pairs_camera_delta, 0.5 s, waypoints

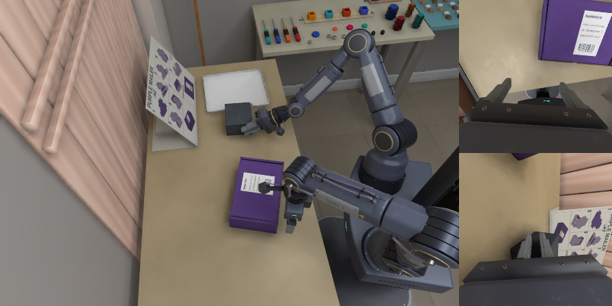R 66 -92 1380, -85 38 37, -52 -45 -73, 16. L 184 179 995, 5 57 82, 18 -81 55, 100. Base. Camera 1928, -5 -57 -82

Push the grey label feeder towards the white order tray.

R: position x=+55 y=-13 z=-63 rotation rx=+0.2 ry=-1.3 rz=+9.5 grip=+34 | L: position x=+0 y=-1 z=+1 | base forward=+0 left=+0 turn_left=+0.0
